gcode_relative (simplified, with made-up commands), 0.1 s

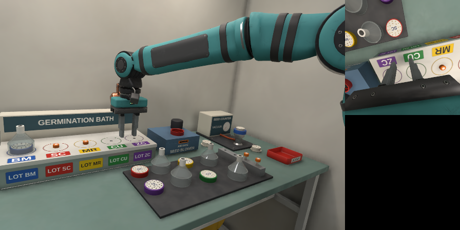R 790 272 116, 0 0 -100, 4 100 0, 34. Base. Camera 138 582 354, 78 -59 -22, -58 -81 9

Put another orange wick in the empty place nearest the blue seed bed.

G91 G1 X-12.1 Y-21.7 Z0.1
